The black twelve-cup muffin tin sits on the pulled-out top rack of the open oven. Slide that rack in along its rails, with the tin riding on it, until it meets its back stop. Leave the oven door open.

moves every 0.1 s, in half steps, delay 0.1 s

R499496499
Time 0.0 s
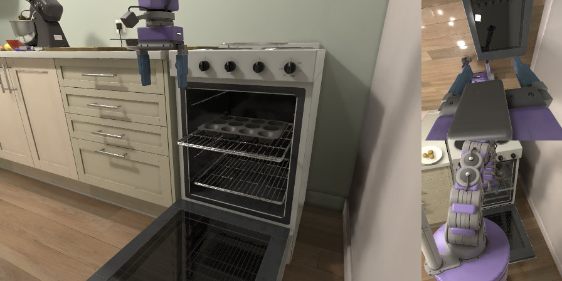C521 R472521407500600500592500462094e455403391

B500502497
B500506490
B499513481
B499520471
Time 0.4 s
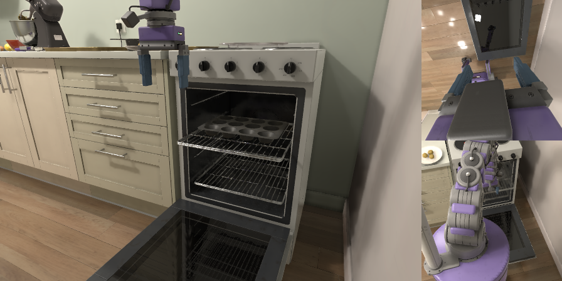C521 R473521405500600500592500460094e455403391

B500527461
R493496502 B500532453
B500537446
B500541439
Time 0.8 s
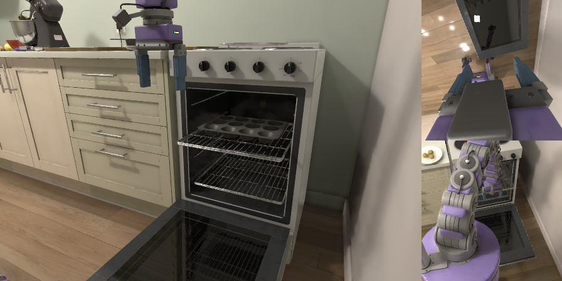C521 R472521396500600500586500449094e453402385

B500545432
B500548427
B501551424
B501552422
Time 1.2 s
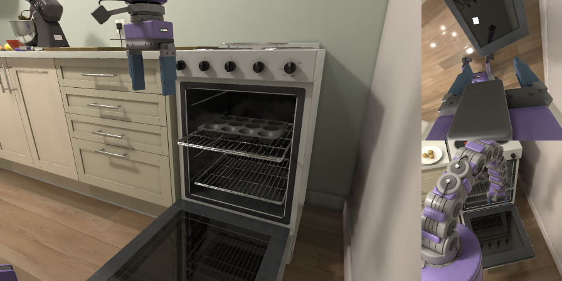C521 R470521380500600500573500432094e449403374

B501553420
B501553420
B501553421
B501551424
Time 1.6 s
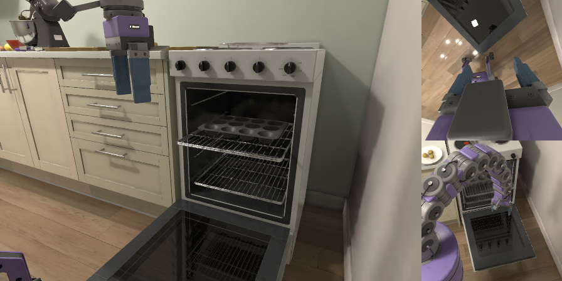C521 R463521364500600500555500416094e442403362

B501549427
B501545432
B500541438
B500537445
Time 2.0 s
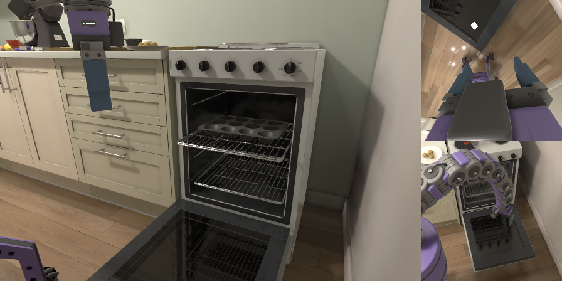C521 R454521351500600500535500406094e433403353

B500532452
B500526461
B499520470
B499514479
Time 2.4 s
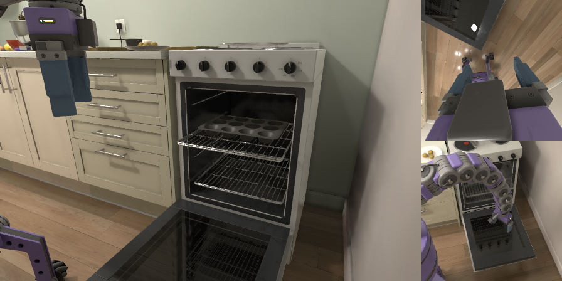C521 R447521344500600500522500402094e426403349

B500507489
B502505495
B505510494
B509521487
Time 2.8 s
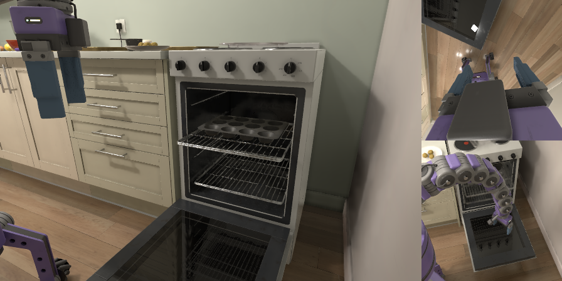C521 R446521342500600500519500402094e424403348

B515533479
B520543473
B523549468
B526553465
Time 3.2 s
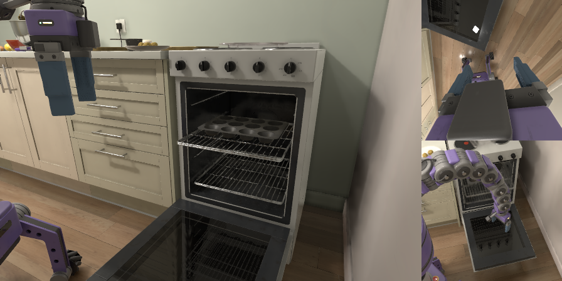C521 R447521349500600500512500401094e426402356

B528556463
B528557462
B527555462
B526551465
